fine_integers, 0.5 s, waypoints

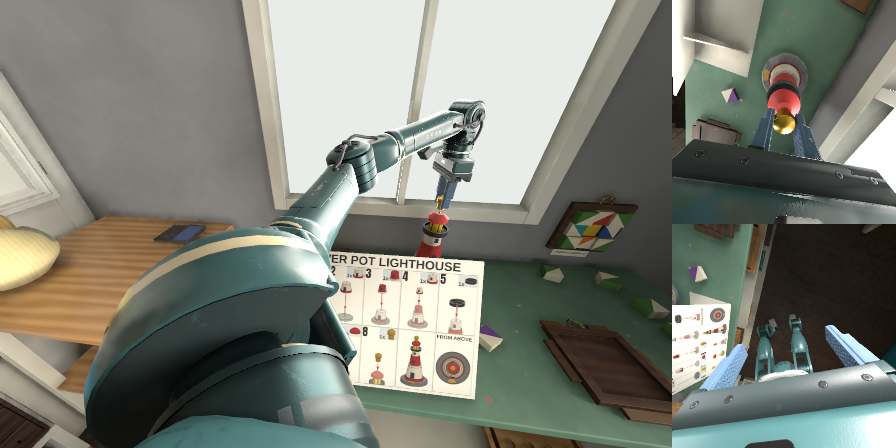R 403 -105 442, 0 0 -100, 0 -100 0, 110. L 557 461 321, 0 -1 -100, 40 92 -1, 26. Base. Head 65 31. Camera 67 82 583, 36 78 -52, 91 -42 0
40307,-10487,44200,-31412,-2,7,11000,55740,46062,32134,-6465,-30731,182,2640,0,0,0,11405,5464

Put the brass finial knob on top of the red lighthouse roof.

40297,-10491,44204,-31415,-2,1,11000,55691,46115,31051,-6466,-30731,178,2067,15,-9,1,11400,5464
